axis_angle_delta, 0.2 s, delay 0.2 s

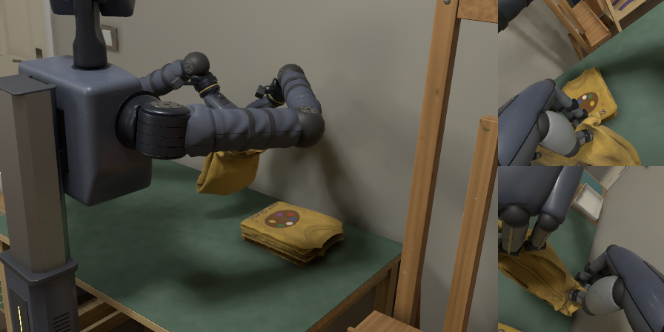R 573 3 242, -1 1 -100, -4 100 1, 3, tips 18 36 125, 21 56 127, 1 53 126, -13 48 122, -28 49 110. L 435 -7 260, -1 1 -100, -18 98 1, 6, tips 14 -29 124, 22 -49 125, 4 -49 126, -13 -47 122, -27 -49 109. Base. Camera -672 -1185 858, 66 64 -38, 70 -71 3

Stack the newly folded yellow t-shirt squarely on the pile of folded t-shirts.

right position: 1.4 -2.9 0.1; rotation: -0.83 -0.53 -0.18 0.2; gripper: 0.0; thumb: 0.4 4.5 -2.6; index: -0.2 -3.0 -1.4; middle: 0.4 -1.3 -0.7; ring: 0.0 -0.1 0.0; little: 0.0 0.0 0.0
left position: 1.6 -3.0 0.2; rotation: -0.53 -0.85 0.01 0.5; gripper: 0.0; thumb: 0.6 -4.4 -2.2; index: -0.4 2.5 -1.4; middle: 0.1 1.4 -0.8; ring: 0.0 0.1 -0.1; little: 0.0 0.0 0.0
